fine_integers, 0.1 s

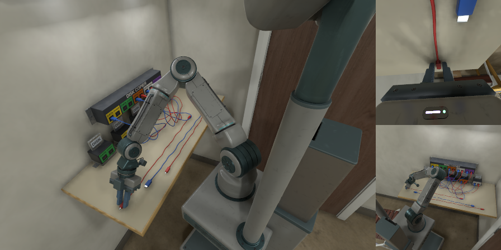R 354 348 15, -13 49 -86, -97 -26 0, 20. Base. Camera -93 442 676, 52 -58 -62, -77 -64 -4
35394,34846,1540,-21839,16798,5922,1992,0,0,0

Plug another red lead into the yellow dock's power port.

35398,34852,1331,-21839,16799,5922,0,-6,0,-3
